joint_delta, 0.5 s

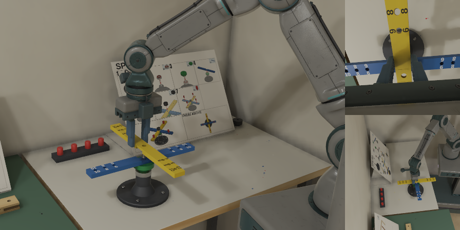R joints -31 31 25 98 -16 54 50, 401 395 144, 1 0 -100, 21 -98 0, 29. Torso joints 484. Camera -607 749 641, 85 -38 -37, -39 -92 5

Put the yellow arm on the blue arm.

R497510495507495484503471
